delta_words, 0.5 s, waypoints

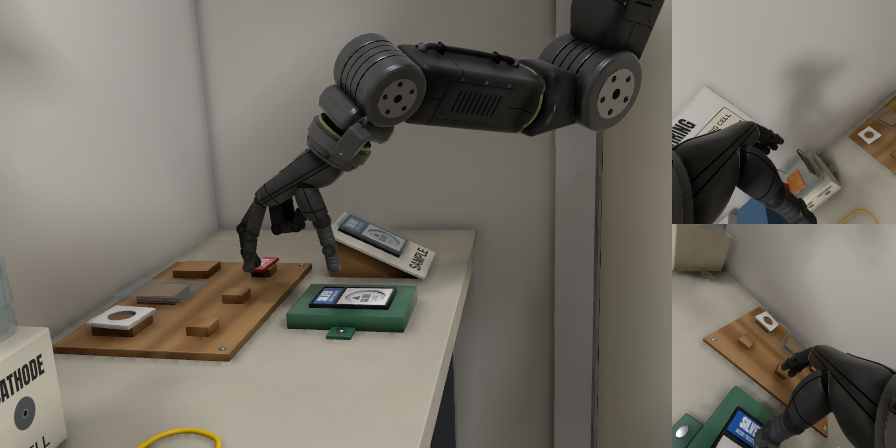R -59 218 737, 0 100 0, -96 0 28, 74, tips 12 -4 105, 20 83 106, 5 82 105, -8 34 55, -18 33 50. L -167 -67 495, 0 100 0, 97 0 -25, 81, tips 13 10 103, 18 -89 104, 3 -90 105, -11 -90 102, -24 -88 86. Camera 1123, -2 24 97, 100 6 0

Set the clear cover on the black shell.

R left 143 down 3 away 42 cw 2 open 6t500493499i499506499m500507500r500500500l499500499 L left 1
